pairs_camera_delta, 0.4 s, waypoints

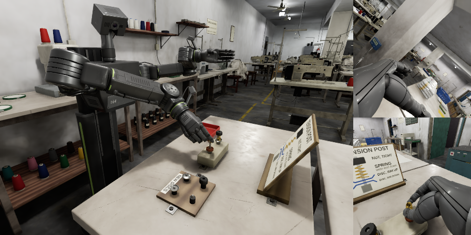R 106 67 584, 68 67 30, 12 31 -94, 3, tips 12 26 104, 13 48 106, 5 36 59, -8 34 52, -18 33 47. L 206 -282 801, 45 30 -84, -89 17 -42, 81, tips 13 10 103, 18 -89 104, 3 -90 105, -11 -90 102, -24 -88 86. Base. Camera 348, 0 -94 -34

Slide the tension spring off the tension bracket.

R: position x=+0 y=-12 z=-4 grip=-3 thumb thumb_x=+0 thumb_y=+4 thumb_z=-1 index index_x=+1 index_y=-6 index_z=-2 middle middle_x=+0 middle_y=+0 middle_z=-2 ring ring_x=+0 ring_y=+1 ring_z=-2 little little_x=+0 little_y=+0 little_z=+0 | L: position x=+0 y=+0 z=+0 | base forward=+0 left=+0 turn_left=+0.0
